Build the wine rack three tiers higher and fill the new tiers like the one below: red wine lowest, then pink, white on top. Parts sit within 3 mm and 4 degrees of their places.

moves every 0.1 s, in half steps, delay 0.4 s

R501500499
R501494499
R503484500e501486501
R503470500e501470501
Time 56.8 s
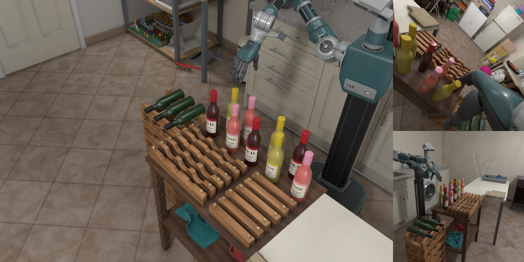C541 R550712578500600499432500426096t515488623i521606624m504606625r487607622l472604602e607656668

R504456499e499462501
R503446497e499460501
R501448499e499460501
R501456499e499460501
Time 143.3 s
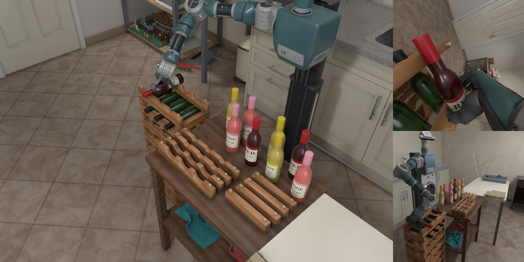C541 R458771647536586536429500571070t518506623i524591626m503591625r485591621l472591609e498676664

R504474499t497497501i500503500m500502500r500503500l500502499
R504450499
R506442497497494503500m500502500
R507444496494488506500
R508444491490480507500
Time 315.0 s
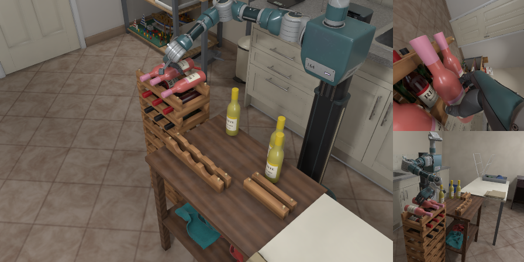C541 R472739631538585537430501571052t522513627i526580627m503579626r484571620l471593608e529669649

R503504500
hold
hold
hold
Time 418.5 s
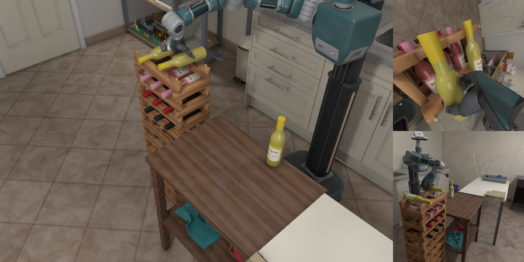C541 R486710615564576515437540567051t522514627i525582627m503579627r485567619l471593608e539652641

hold
R507494499
R508494500
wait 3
R504508499501498499500
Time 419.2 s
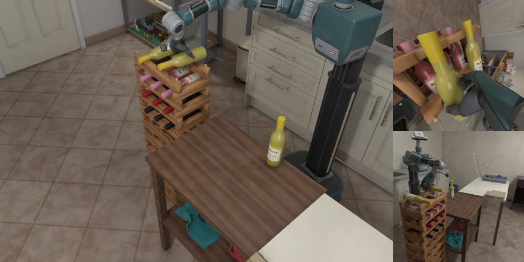C541 R486710615564576515437540567051t522514627i525582627m503579627r485567619l471593608e539652641

R504522499504494496500
R503530497504492496500
R503530497503494497500
R504524499
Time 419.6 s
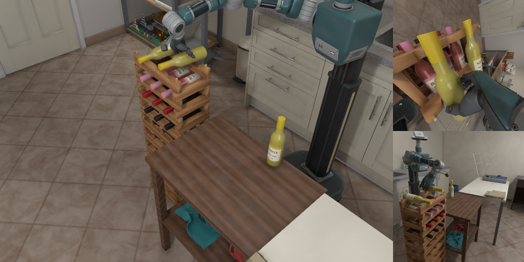C541 R486710616564576515437540567051t522514627i525582627m503579627r485567619l471593608e539652641

R506516500
R506506500
R506504500
hold
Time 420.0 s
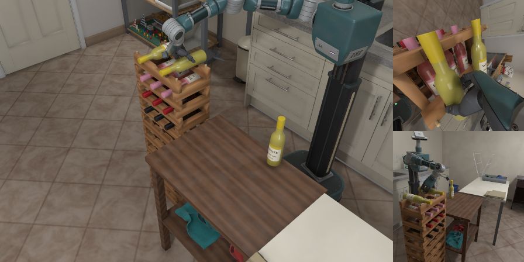C541 R486716615565573520435540565051t522514627i525582627m503579627r485567619l471593608e538656639

hold
hold
hold
hold
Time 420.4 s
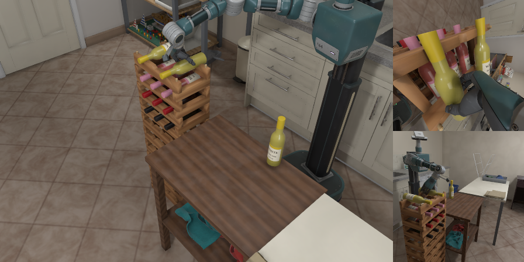C541 R486719615565573520435540565051t523515627i526582627m503579627r485565618l471593608e538657638

R503498500
R503494500
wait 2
R503498497
R503502497
hold
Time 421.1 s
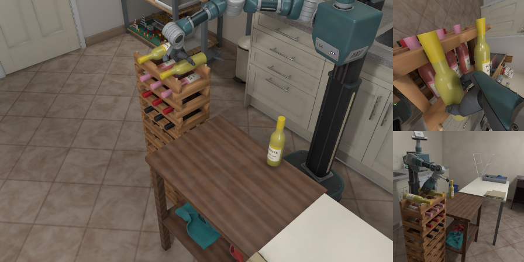C541 R486719615566573520435540565051t523515627i526582627m503579627r485565618l471593608e538658638

hold
R503502500
hold
hold
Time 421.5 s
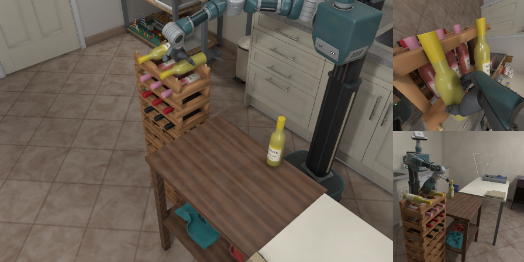C541 R486719615565573520435540565051t523514627i526582627m503579627r485565618l471593608e538658638

R503498500
R503494500
hold
R501494499
R503498497
R503502497
hold
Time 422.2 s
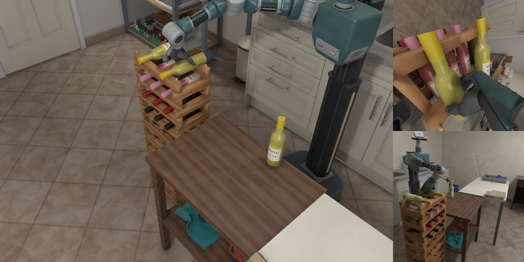C541 R486719615566573520435540565051t523515627i526582627m503579627r485565618l471593608e538658638

hold
hold
hold
hold
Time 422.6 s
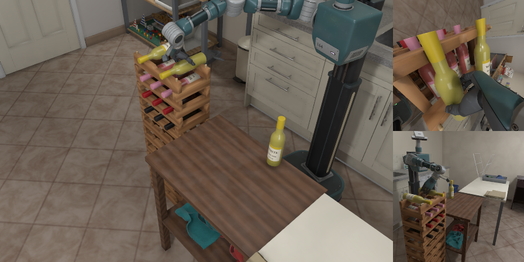C541 R486719615565573520435540565051t523514627i526582627m503579627r485565618l471593608e538658637

Rt495497498i501507500m500511500r500510500l502498501
Rt495490496i501510499m500514500r501512501
Ri501513499m500515500r502513501
R504502501t498493498i500504500m500506500r500513500
Ri497497500m500498499r499515501
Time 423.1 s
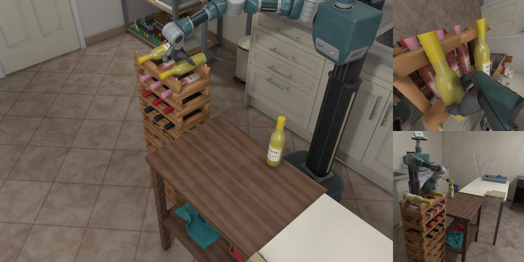C541 R486719615565573520435540565051t523514627i526582627m503579627r485565618l471593608e538658637

R506500500i496495500m501495499r500510502
Ri496497499r501504502
Ri497499499
Rr501500501
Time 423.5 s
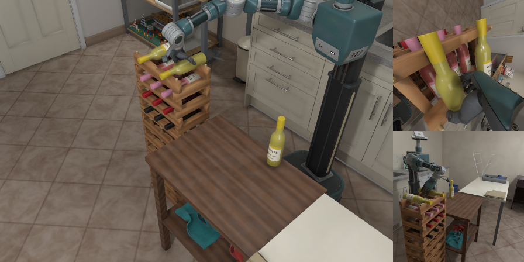C541 R486720615565573520435540565073t518505624i527593627m503593627r486582619l472591609e538658637

Rr501500501
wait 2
R500474506t498497501i500503500m500502500r500503500l500502499
R496450510
R497440511496496504500r500502500e504466510
R500442508493490510500t499500500
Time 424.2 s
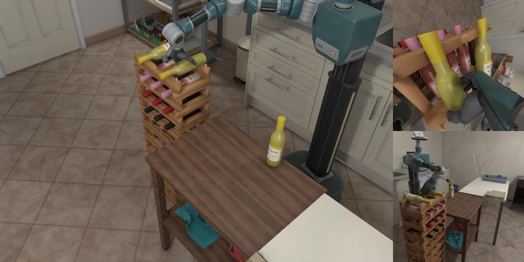C541 R486720615565573520435540565068t517505624i521588626m504589626r487589622l472591609e538658638

R506440503487484516500l500499500
R516440493480480520500
R527446482477478523500l500499501
R538454470476478521500
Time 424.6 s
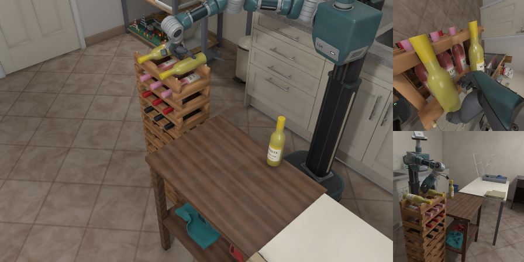C541 R484712617564574520434540564073t516502625i521591626m504590626r487591622l472592608e538654639

R548462457475478520500
R556468449473478518500l500501500e520482554
R563476442475478517500
R571484438473480516500
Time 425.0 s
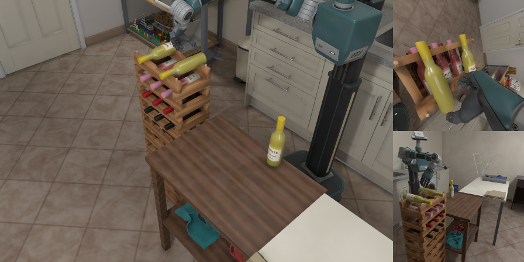C541 R486700615550585518421537548073t515503625i521591626m504590626r487591622l472592608e542644654

R576490429470478513500
R580492425469478511500
R580494422470478510500e504504516
R580498422470478510500e503502508
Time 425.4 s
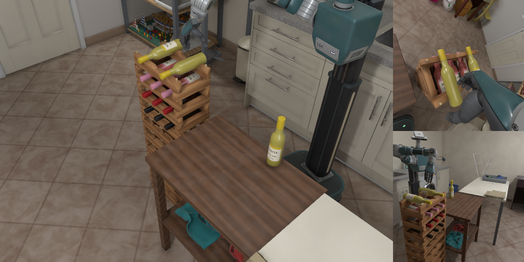C541 R497694605535593508409531528073t515503625i521591626m504590626r487591622l472592608e546640666

R580500422469478509500e500508506
R580500422469478506500e497512503
R578502422469476503500e493514496
R576504421467476501500e491514492
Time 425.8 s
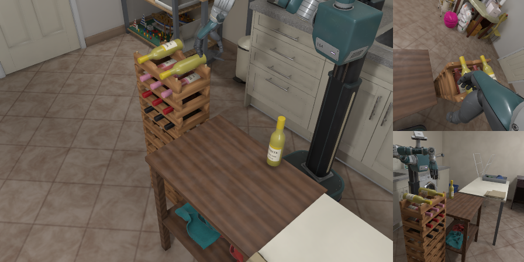C541 R513692588525596492404526506073t515503625i521591626m504590626r487591622l472592608e548642671

R575506422467478501500e489518489
R576506423467478499500e487520482
R573508423469476497500e484522476
R572508422469476497500e483524469
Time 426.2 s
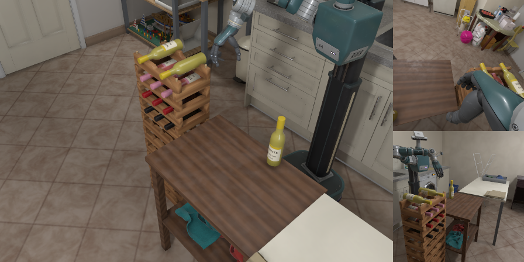C541 R530692571523594475403519484073t515503625i521591626m504590626r487591622l472592608e547643671

R572510422469476494500e482530465
R571514423469476492500e482538459
R569518425469476492500e482546453
R568524426470476490500
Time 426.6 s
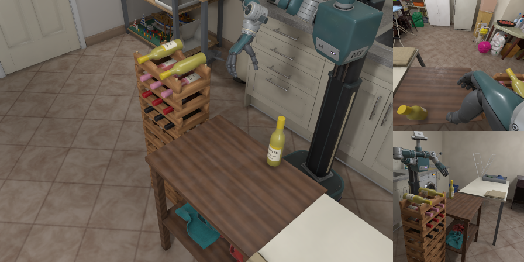C541 R546693554529586458408513463073t515503625i521591626m504590626r487591622l472592608e544646666

R563532431472476489500
R559540435473476487500
R549552445475478486500
R538562459479482487500
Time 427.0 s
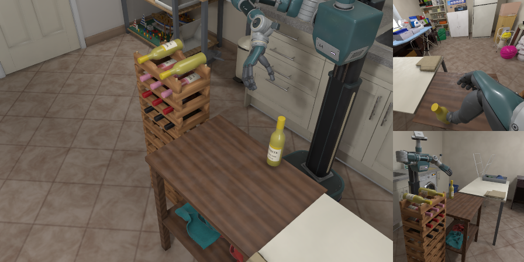C541 R561695537542573446417507445073t515503625i521591626m504590626r487591622l472592608e540653656

R521560479486490492500e506572486
R510548493493494496500e506550500
R504528499496498499500e503522503
Re501508501
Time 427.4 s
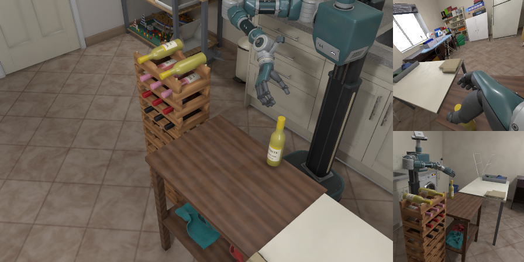C541 R574703523559557442429502430073t515503625i521591626m504590626r487591622l472592608e537670646

R501502499
hold
hold
hold
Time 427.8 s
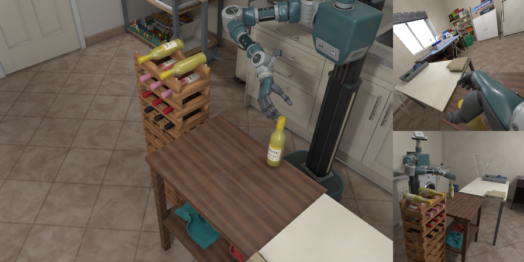C541 R577712520564550442433500426073t515503625i521591626m504590626r487591622l472592608e538681645

hold
hold
R501502499
hold
R501500499
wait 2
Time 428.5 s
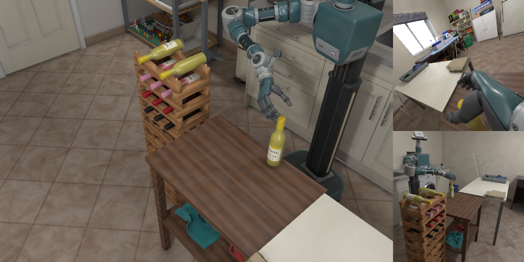C541 R577713520564550442433499426073t515503625i521591626m504590626r487591622l472592608e538682645

R503520500
R503542500
R504566499
R504582499
R503600500
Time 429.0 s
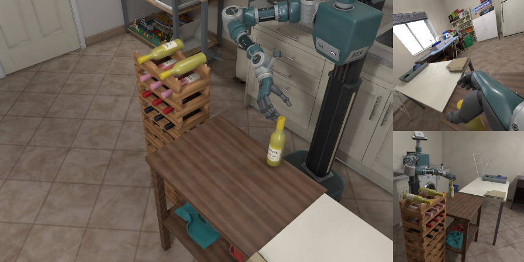C541 R577713520564550442433499426073t515503625i521591626m504590626r487591622l472592608e538681645

R503608500
R504610499
R503604500
R504588501
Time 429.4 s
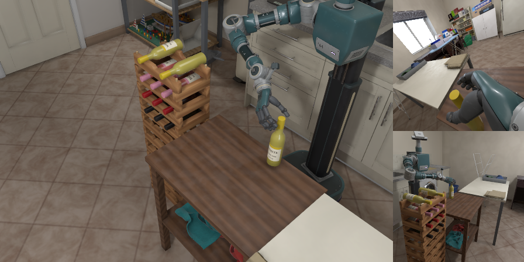C541 R577729520564550442433500426073t515503625i521591626m504590626r487591622l472592608e541692645

R503568500
R503546500
R503532500
R503520500
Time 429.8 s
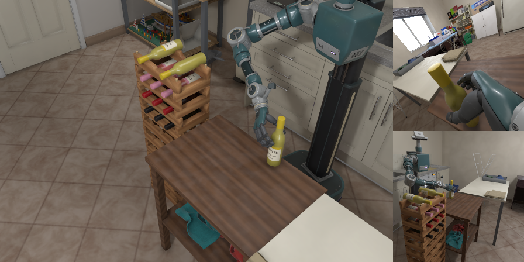C541 R577752520564550442433500426073t515503625i521591626m504590626r487591622l472592608e547708645

R501514499
R501506499
hold
R503500500
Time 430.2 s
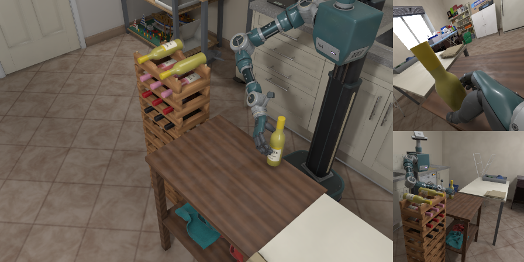C541 R577761520564549441433499426073t515503625i521591626m504590626r487591622l472592608e551715644

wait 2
Rt502514500i500485500m500486500r500486500
Rt503530500i501487501m499490502r498487501
Rt503532498i502483499m500484497r498483499
Rt503534494i502483498m500484496r499484497
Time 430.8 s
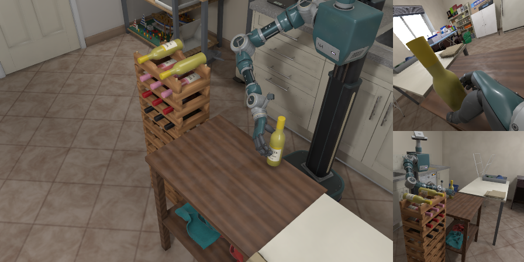C541 R577763520564550441433499426073t515503625i521591626m504590626r487591622l472592608e552716644

Rt502535493i502483498m500484496r500484497
Rt500535494m500486498r500484496
Ri501486499r500484496
Ri500488499m501489498r501485495
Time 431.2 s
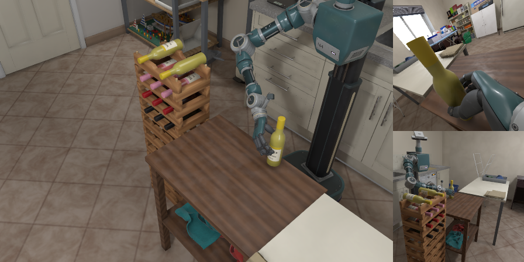C541 R577763520564550441433499426053t517514626i523582626m503582626r485578622l472592608e552716644

Rt500538493r502486496
hold
hold
R503482500
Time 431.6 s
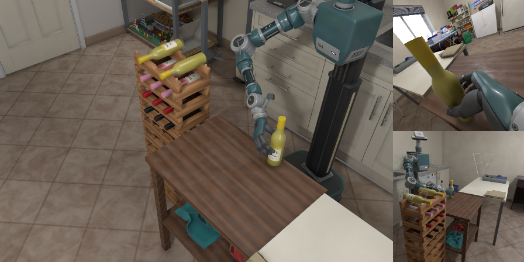C541 R577763520564550441433499426052t518512627i525579626m503579626r484572621l471591609e552716644

R503460500
R501428496501502501500e473458501
R497406497504506504500e470448501
R490390501507512510500e469440503
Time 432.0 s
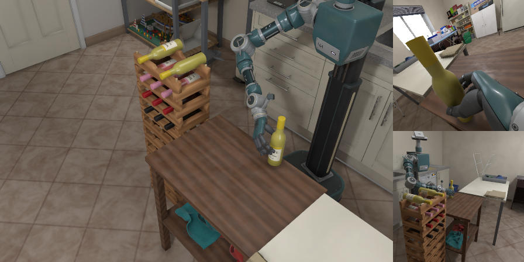C541 R577763520564550441433499426052t519512627i525579626m503579626r484571621l471591609e552716644

R482386504511518511500e467432501
R469388509516520513500e466422497
R456392516517522514500e469414500
R442402524520524514500e473410504
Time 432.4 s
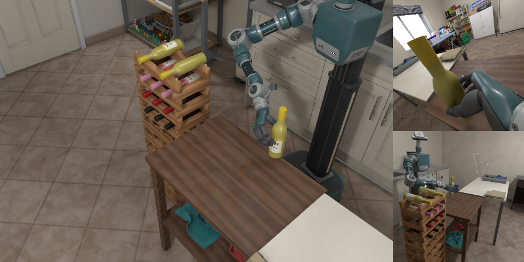C541 R576748520561553441430500428052t519512627i525579626m503579626r484571621l471591609e548709645

R434412530521526513500e479410507
R424426534523528514500e484416513
R418436537524528513500e492424509
R410448540524528510500e496432513
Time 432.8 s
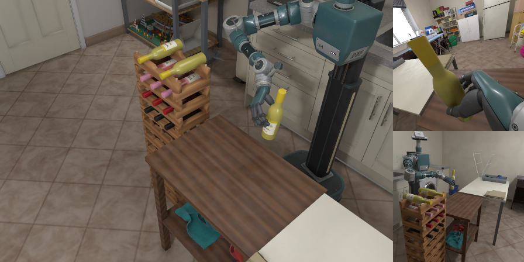C541 R567725522545565439420500440052t519512627i525579626m503579626r484571621l471591609e541694646

R405456541525528508500e497440514
R405464547527528507500
R407468548527528507500
R410470554525528506500e503462506
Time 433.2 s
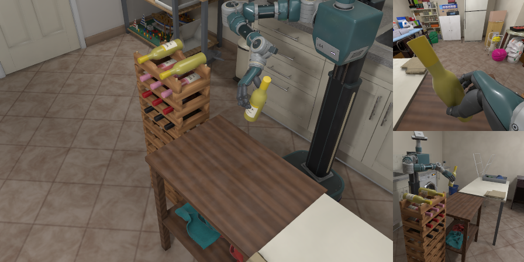C541 R550711531526579445409502459052t519512627i525579626m503579626r484571621l471591609e538676648

R415470557527528504500e503462506
R418472562527528504500e503468503
R424474565528528503500e503474503
R427474571528528500500e504472504
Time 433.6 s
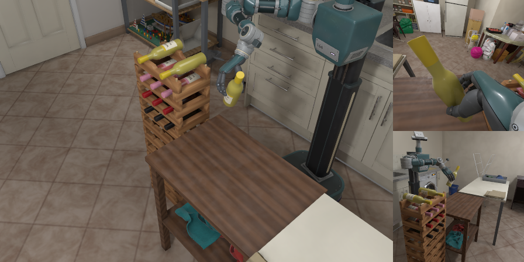C541 R529705541512590458402503479052t519512627i525580626m503579626r484571621l471591609e538665650

R431474575528528500500e504474504
R437474581528528500500e504476504
R441476585528528497500e504480507
R445478589527526496500e504484507
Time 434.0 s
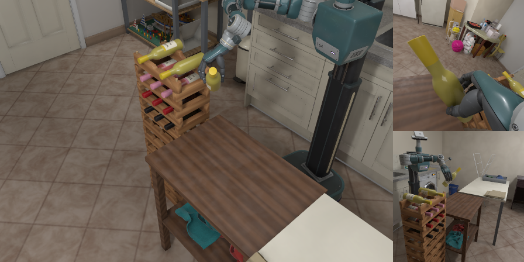C541 R510701556504597475400504500052t520513627i525580626m503579626r484571621l471591609e539658651

R449480593527526496500e504486510
R455480599528526494500e504488510
R459482601527526493500e503490508
R461488599525526491500e503494508
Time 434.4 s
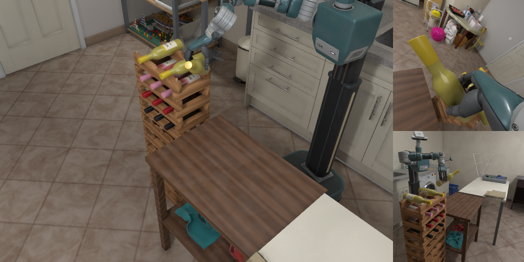C541 R496697575503600496402504522052t521513627i525580627m503579626r484571621l471591609e539653653

R462492598527526490500e501496501
R463500596528526489500e500500494
R463506591527526487500e497506486
R466518582525526486500e494512475
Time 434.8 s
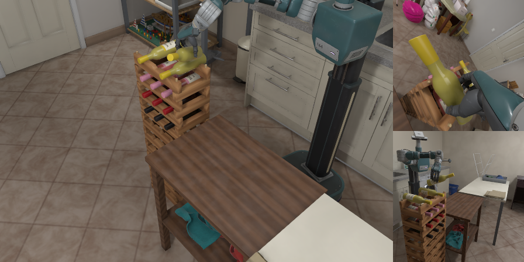C541 R486694597510598514409503541052t521513627i525580627m503579626r484571620l471591609e541650655

R468530572523526486500e491520463
R472542557520524486500e489532452
R479550541518520487500e487538442
R490550521513514490500e493536451
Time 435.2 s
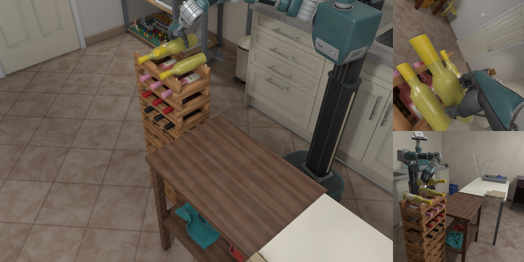C541 R478695619524592530419502559052t522513627i525580627m503579626r484571620l471591609e540650655

R497542508507506496500
R501522501503502500500
hold
hold
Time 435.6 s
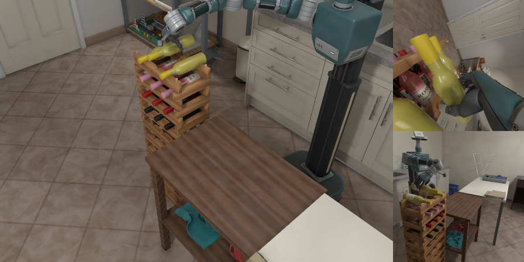C541 R472706631540584537430501572052t523513627i526581627m503579626r484570620l471591609e538656646

hold
hold
hold
hold
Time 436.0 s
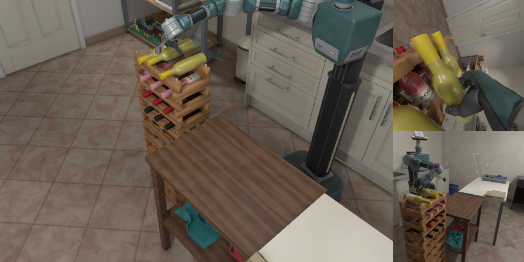C541 R472711631542583538432501573052t523513627i526581627m503579626r484570620l471591609e538660643

R507492499
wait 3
R507506499496498504500
R508518500494496506500
R508526503494496506500
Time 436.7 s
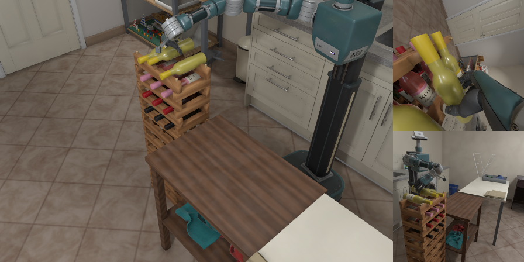C541 R472710631542583538432501573052t523513627i526581627m503579626r484570620l471591609e538660643

R506528500496496504500
R504522499
R506514497
R504508499500500503500
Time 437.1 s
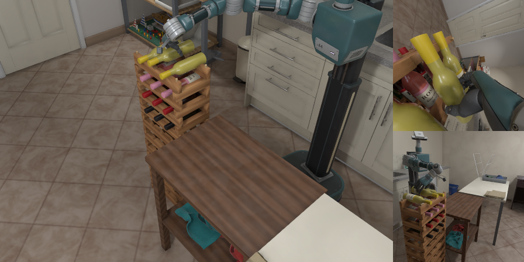C541 R472713631539584537431501572052t523513627i526581627m503579626r484570620l471591609e538660646

R504502499
R504498499
hold
hold
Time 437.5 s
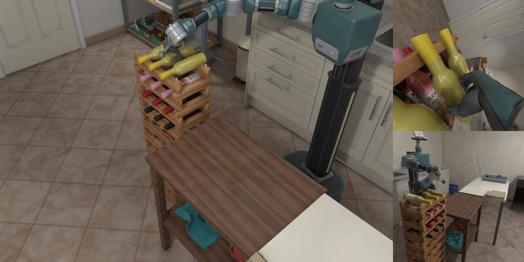C541 R473719631537586536429501571052t523513627i526581627m503579626r484570620l471591609e538663648

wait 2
R504492499
R504490499
R503490497
hold
R503494497
R501500499
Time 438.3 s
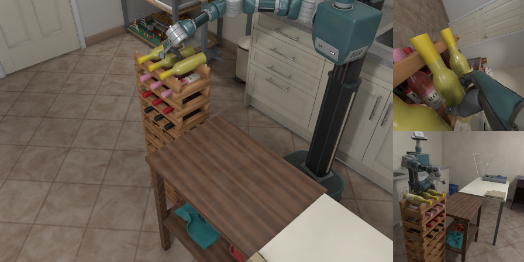C541 R473720631537586536429500571052t523513627i526581627m503579626r484570620l471591609e538663648

hold
hold
R504496499
hold
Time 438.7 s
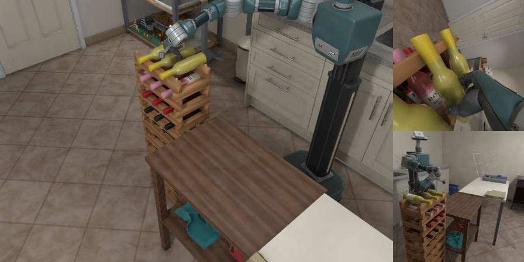C541 R472719631537586536429500571052t523513627i526581627m503579626r484570620l471591609e538663648

hold
Rt495498498i501508500m500511500r499513500l502499500
Rt495492497i501513500m500514500r500515501
Ri501515499m500515500r500517502
R504502501t498493498i500506499m500506500r499515500
Ri497497499m500498499r501506499l500504499
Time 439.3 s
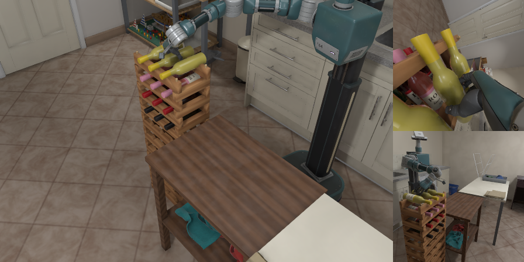C541 R472720631537586536429500571052t523513627i526581627m503579627r484570620l471591609e538663648

Ri496494500m500495499r502501499
Ri496495500m501495499r503497500
hold
Rr502499501
